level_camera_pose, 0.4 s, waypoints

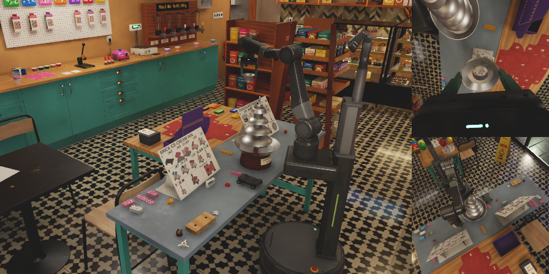R 290 559 2283, 0 100 0, -93 0 37, 84. Base. Camera 1093, 0 41 91, 100 0 0
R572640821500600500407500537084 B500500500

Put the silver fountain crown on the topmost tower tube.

R572639821500600500407500537074 B493547500
